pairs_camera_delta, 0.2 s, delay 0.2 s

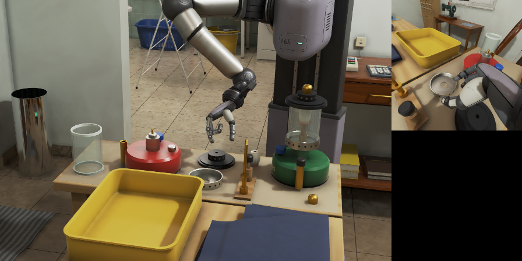R 73 22 1599, 14 94 -31, -99 10 -14, 28, tips 12 12 104, 12 67 106, 5 37 62, -9 34 55. Base. Camera 720, 2 -93 -37

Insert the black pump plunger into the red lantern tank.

position x=+56 y=+15 z=-25 rotation rx=-13.4 ry=-8.8 rz=-3.9 grip=+1 thumb thumb_x=+0 thumb_y=+0 thumb_z=+0 index index_x=+0 index_y=+0 index_z=+0 middle middle_x=+0 middle_y=+0 middle_z=-1 ring ring_x=+0 ring_y=+0 ring_z=+0 | base forward=+0 left=+0 turn_left=+0.0
